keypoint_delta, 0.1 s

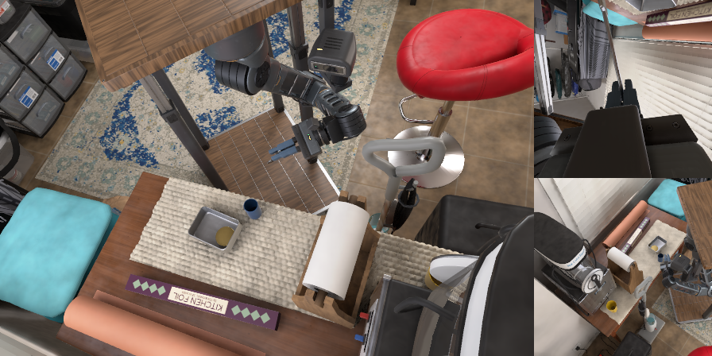R -125 854 501, -95 19 -26, 31 36 -88, 8. Camera 1129, -15 88 44, 99 17 0

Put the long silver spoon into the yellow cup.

R548499529513523471516518481
